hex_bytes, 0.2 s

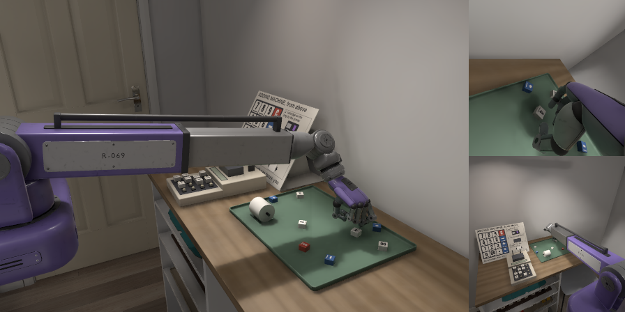R 289 526 869, -7 100 -5, 75 2 -67, 15, tips 17 24 104, 17 71 105, 6 36 87, -8 31 79, -18 32 70. Base. Camera 558, -1 34 94, 100 4 0

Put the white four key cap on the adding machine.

80C8558438067FC855D7F800800800800800800800800800800800800800800800800800800
